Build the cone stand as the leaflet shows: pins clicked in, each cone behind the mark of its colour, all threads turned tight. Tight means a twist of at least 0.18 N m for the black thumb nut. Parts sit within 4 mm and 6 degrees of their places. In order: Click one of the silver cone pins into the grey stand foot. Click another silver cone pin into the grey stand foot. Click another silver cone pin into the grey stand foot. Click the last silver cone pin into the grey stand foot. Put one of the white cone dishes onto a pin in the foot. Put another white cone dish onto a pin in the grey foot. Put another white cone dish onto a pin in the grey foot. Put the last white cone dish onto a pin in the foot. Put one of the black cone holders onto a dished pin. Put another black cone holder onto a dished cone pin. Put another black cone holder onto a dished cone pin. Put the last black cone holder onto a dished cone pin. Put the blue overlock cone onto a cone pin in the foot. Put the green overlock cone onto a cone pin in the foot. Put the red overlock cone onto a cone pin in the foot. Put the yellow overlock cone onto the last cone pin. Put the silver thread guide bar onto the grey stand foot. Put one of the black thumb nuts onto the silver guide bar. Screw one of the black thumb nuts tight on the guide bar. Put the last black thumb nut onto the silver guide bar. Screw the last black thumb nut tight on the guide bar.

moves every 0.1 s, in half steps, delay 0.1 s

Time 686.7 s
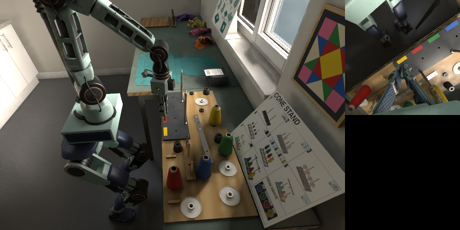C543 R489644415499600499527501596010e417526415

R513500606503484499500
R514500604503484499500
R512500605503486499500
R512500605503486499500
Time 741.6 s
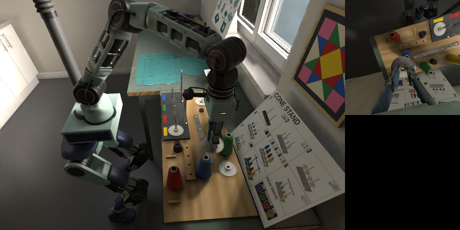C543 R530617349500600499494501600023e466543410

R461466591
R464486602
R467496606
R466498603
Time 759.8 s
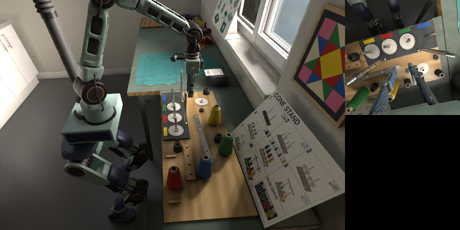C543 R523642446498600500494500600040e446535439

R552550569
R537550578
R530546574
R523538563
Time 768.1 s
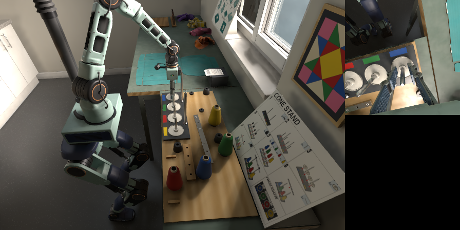C543 R498670480499600500494500600037e440539457

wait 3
R500474500
R500446500
R502420501
R507406509500500500517
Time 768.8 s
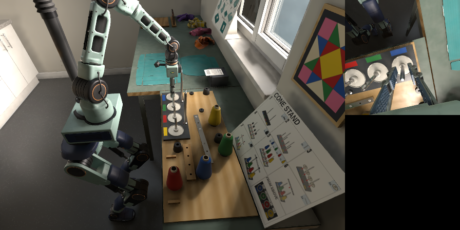C543 R498664480499600500494500600037e438537454

R519410530
R536434552
R562470563
R583502559
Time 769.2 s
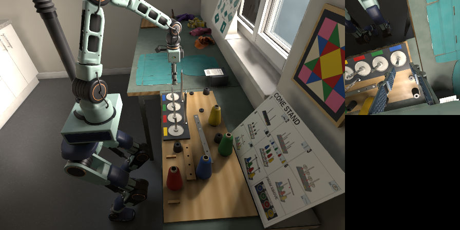C543 R502646486499600500494500600054e435534450

R601522538
R604528514e573558546
R607530501
R607530497
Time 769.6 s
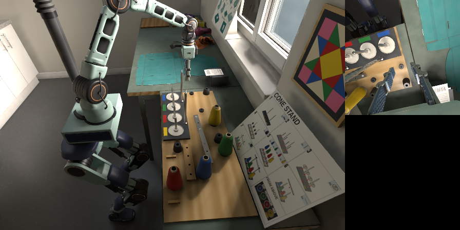C543 R523648494498600499494501600054e449546462

R595528494
R580522495
R560518497
R543514498
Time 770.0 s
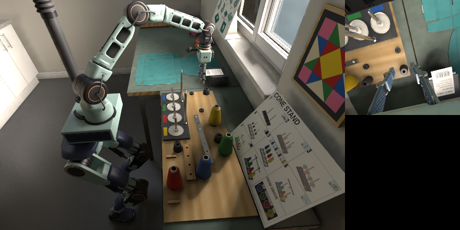C543 R543653493498600500494500600054e465559465

R526508499
R517504499
hold
R502500501
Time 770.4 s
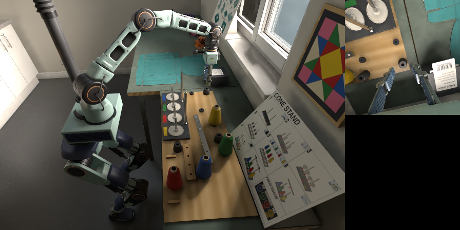C543 R550656492499600500494500600054e470565465

hold
hold
hold
R501518498
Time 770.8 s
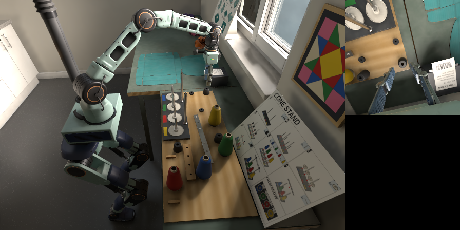C543 R550656493499600500494500600054e470565465

R501538498
R500552500
R500550500
R500540500
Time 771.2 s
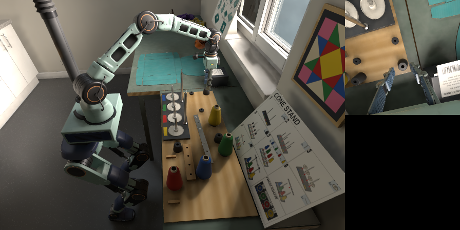C543 R550664493499600500494500600054e472567465

R500532500
R499520502
R502510501
R500504500
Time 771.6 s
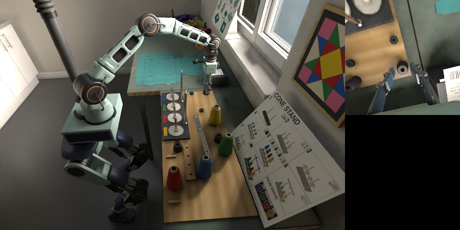C543 R551670493499600500494500600054e473570466

hold
hold
R500500500500500500473
R500500500
hold
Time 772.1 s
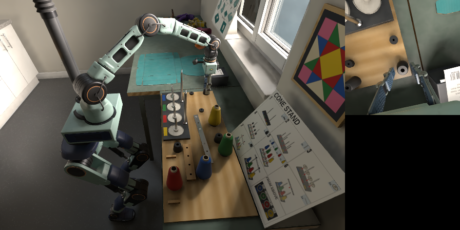C543 R551670493499600500494500600054e473570466

hold
hold
hold
hold
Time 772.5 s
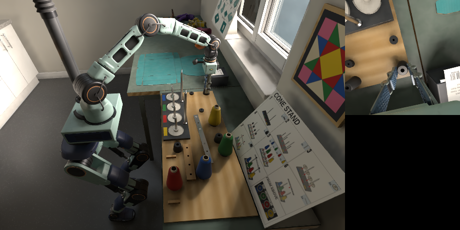C543 R551670493499600500494500600034e473570466

hold
R500500500500500500490
hold
hold
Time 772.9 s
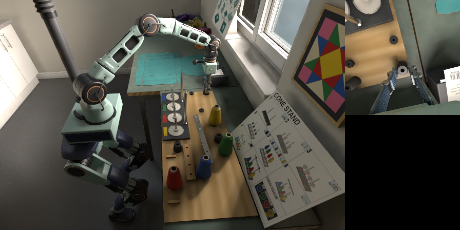C543 R551670493499600500494500600034e473570466

hold
hold
R497480501
R487458502
R461446502e460454501
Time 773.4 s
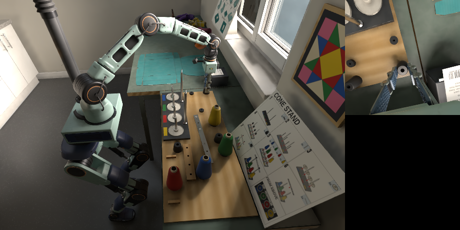C543 R550668493499600500494500600034e473569466

R435448503
R420448505
R415448505
R415448505
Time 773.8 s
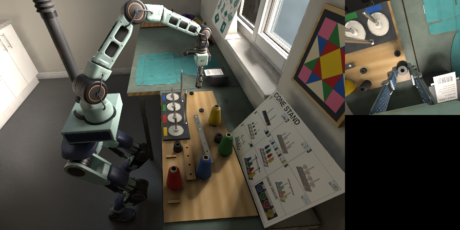C543 R536656494500600501494499600034e461556465

R415448502
R414448500
R417452494
R421464480
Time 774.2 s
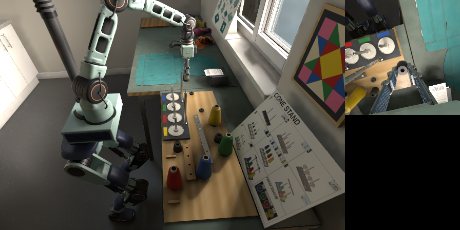C543 R517645494500600501494499600034e445543460

R426476465
R442490453
R459502452
R473506460
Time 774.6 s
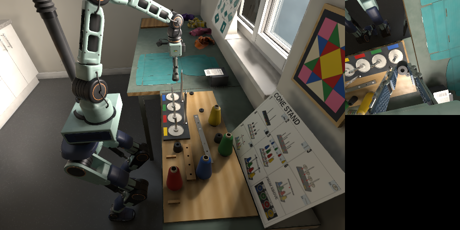C543 R502641486500600501494499600034e434534449

R483504471
R488502481
R495502490
R498502496
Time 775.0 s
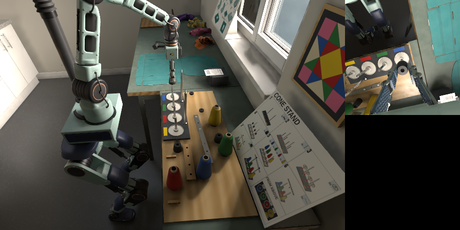C543 R498642481499600500494500600034e431531443

hold
R500500500
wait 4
R499512497
R499524497
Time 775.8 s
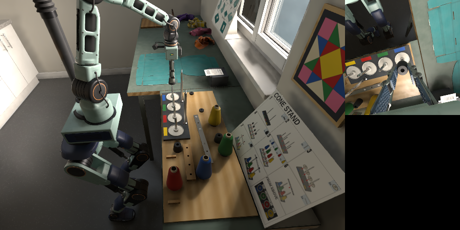C543 R498642480499600500494500600034e431531443

R501526498
R500524500
R500536500e506510520
R498550499e510514527
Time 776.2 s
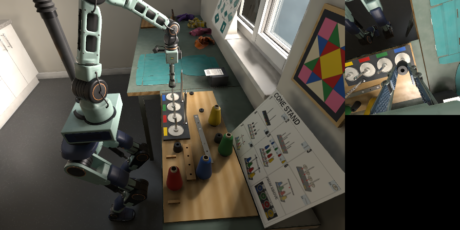C543 R498647480499600500494500600034e432532445

R500554500
R500548500
R500540500
R500530500
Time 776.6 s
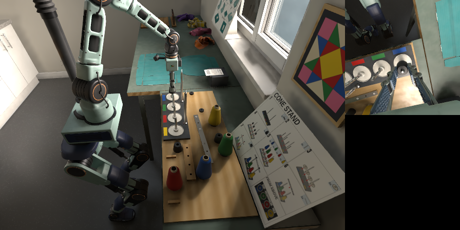C543 R498658480499600500494500600034e435535451

R500520500
R500512500
R500506500
hold
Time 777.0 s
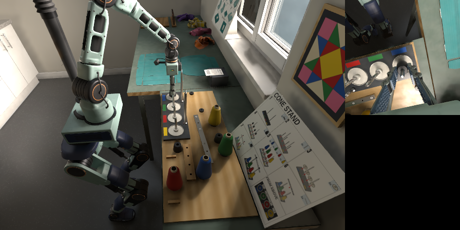C543 R498663480499600500494500600034e437537453

hold
R500500500500500500517
hold
hold
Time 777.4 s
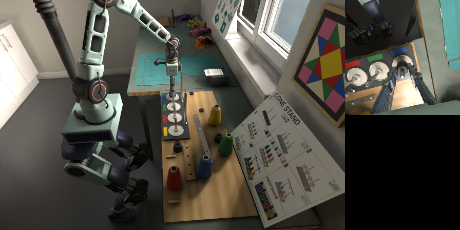C543 R498663480499600500494500600036e437537453

hold
hold
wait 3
R500476500
R500450500
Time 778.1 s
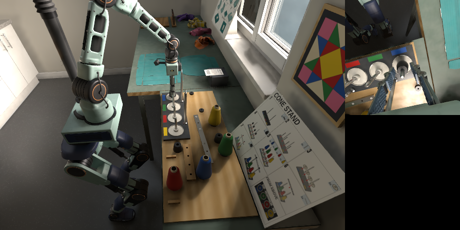C543 R498663480499600500494500600051e437537453

R500424500
R500408500
R500398500
R500398500
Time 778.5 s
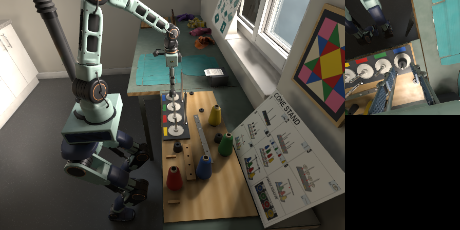C543 R498648480499600500494500600051e432532446

R502398501
R503398502499500502503
R519402504499498502500
R539414505500494500500
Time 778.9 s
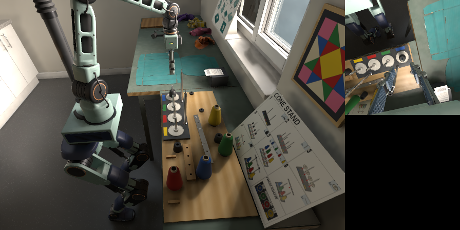C543 R498625480499600500495500600053e427529437

R570444507500490500500e533516543
R591482504499488502500
R598520492499486502500
R591544473500484500500
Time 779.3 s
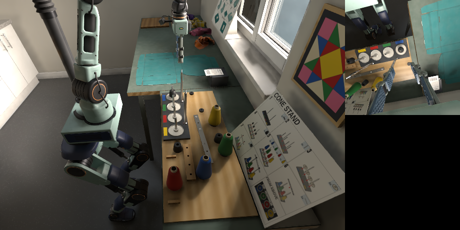C543 R512612481499600500488500599054e434532444

R577558458501484498500
R567566451501486498500
R561568446501488498500
R559568445501488498500
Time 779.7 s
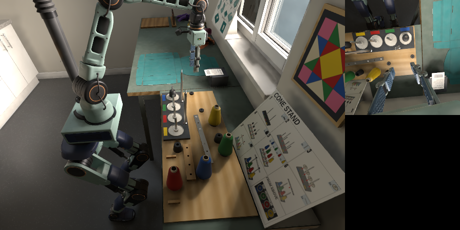C543 R529624472498600500477500597054e447539449

R557570443499486497500
R558570446499486497500
R555564447501488498500
R555562447501488498500
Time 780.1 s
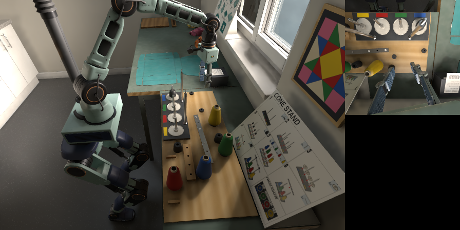C543 R542639460499600500467500594054e459545449

R548556454498488499500e548538498
R540548461498490499500e540534499
R531536472501494498500
R522524478501496498500
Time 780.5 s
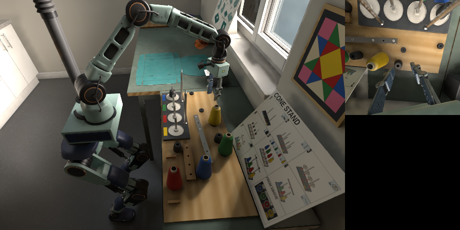C543 R552651450498600500459500591054e470553448

R513516487
R509508493
R504502498
R500502500500498500500
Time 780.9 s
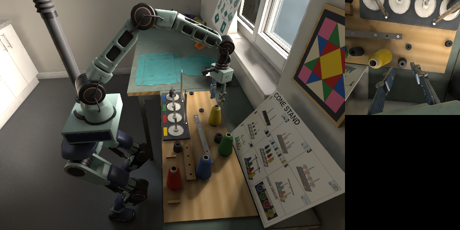C543 R556655446499600500457499590054e474556446

hold
R500500500
hold
hold
R500520500
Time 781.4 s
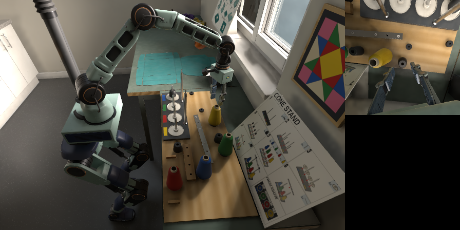C543 R556655446499600500456499590054e474556446

R500540500
R498552499
R498550499499500497500
R498542499
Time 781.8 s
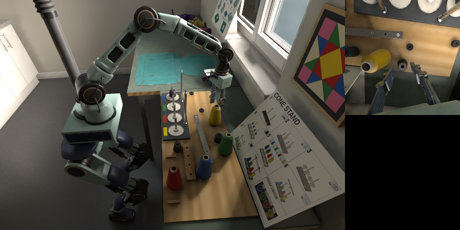C543 R556664446499600500456499590054e476558447

R499532502500500500500
R500520500
R500510500
R500504500
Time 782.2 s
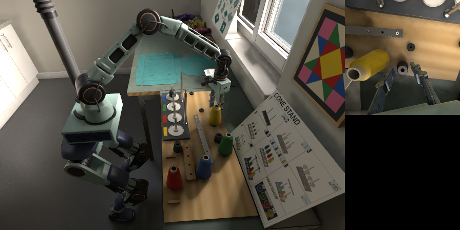C543 R556670446499600500456500590054e478561448

R500502500
R500500500500500500473
hold
R501500498
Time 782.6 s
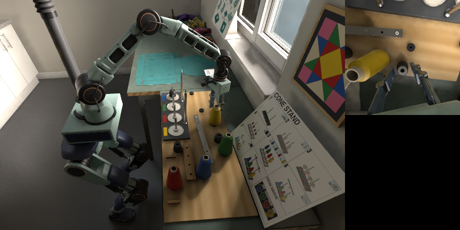C543 R556671446499600500456500590051e478561448

hold
hold
hold
hold
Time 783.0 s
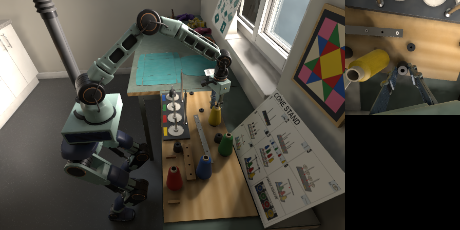C543 R556671446499600500456500590036e478561448

hold
R500478500
R500452500
R499424502
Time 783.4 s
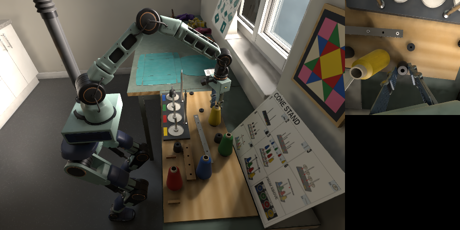C543 R556667446499600500456500590036e477560447

R497408501e472470497
R486402501
R467408504500502500500
R440432503500510500500
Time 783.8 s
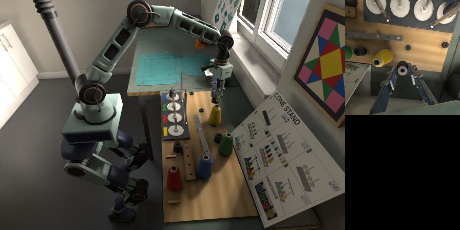C543 R553647446500600500457500590036e471553446

R415456505499518502500
R401480506499520502500
R396496505499520502500
R396500503499520502500
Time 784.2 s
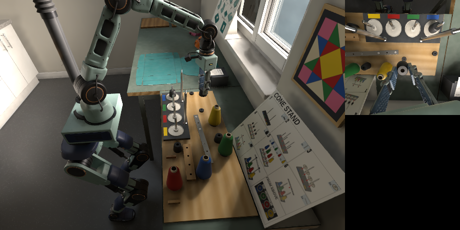C543 R534639448500600500468500595036e454540444

R397500496499520502500
R403504483501520503500
R412506468501518503500
R434508455501516503500
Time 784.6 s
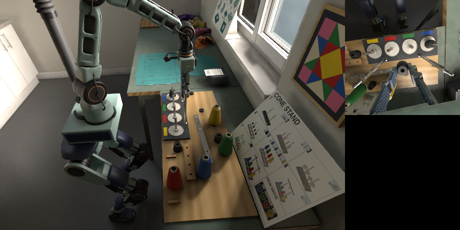C543 R512640446500600500483500599036e437531436

R453508451499514502500
R467506457499510502500
R477504468499506502500
R486504480499504502500
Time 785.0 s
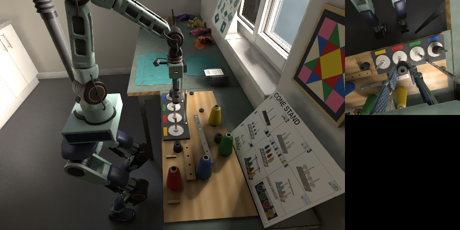C543 R502642436500600500492500600036e428527426

R493502489
R497500493
hold
hold
